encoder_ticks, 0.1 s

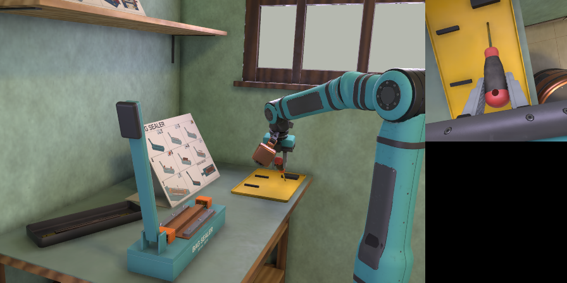R joints 29 -7 114 -15 61 -128, 527 -312 911, 9 -30 -95, -96 -27 0, 32. Camera -184 1004 1305, 61 -77 -21, -78 -63 3
2375,1965,3341,1882,2746,587,32

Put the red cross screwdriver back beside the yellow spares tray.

2388,1982,3357,1973,2779,539,27
